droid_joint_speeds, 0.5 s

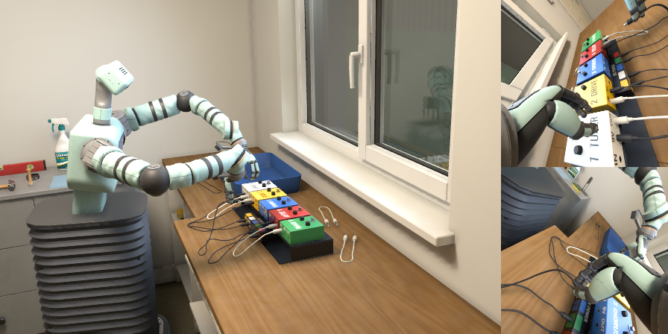R joints 68 72 -50 91 146 -91 -39, 512 -252 154, 0 0 -100, -9 100 0, 5, tips 14 29 104, 20 46 105, 6 47 105. L joints 112 39 -102 81 108 -39 30, 608 -9 154, 0 0 -100, -69 73 0, 20, tips 13 -23 105, 20 -56 105, 5 -56 105. Torso joints 185. Base. Camera 386 -2036 804, 11 95 -29, 99 -13 -5

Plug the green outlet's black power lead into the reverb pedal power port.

[0.00, 0.00, 0.00, 0.00, 0.00, 0.00, 0.00, 1.00, 0.000, 0.000, 0.000, 0.000, 0.000, 0.000, 0.000, 0.000, 0.000, 0.00, 0.00, 0.00, 0.00, 0.00, 0.00, -0.01, 0.76, 0.000, 0.000, 0.000, 0.000, 0.000, 0.000, 0.000, 0.000, 0.000, 0.000, 0.001, -0.168, 0.113]
